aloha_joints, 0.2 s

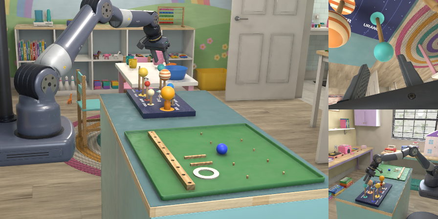R joints -41 57 36 0 57 0, 611 487 177, 36 32 -87, -67 75 0, 50. Torso joints 447. Base. Camera 104 -1400 523, 26 92 -29, 97 -26 3
[-0.722, 1.003, 0.629, 0.003, 1.000, -0.007, 0.46, 0.447, 0.000, 0.000, 0.000]

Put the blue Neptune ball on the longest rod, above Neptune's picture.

[-0.675, 0.916, 0.748, 0.025, 0.974, -0.049, 0.46, 0.447, 0.000, 0.000, 0.000]
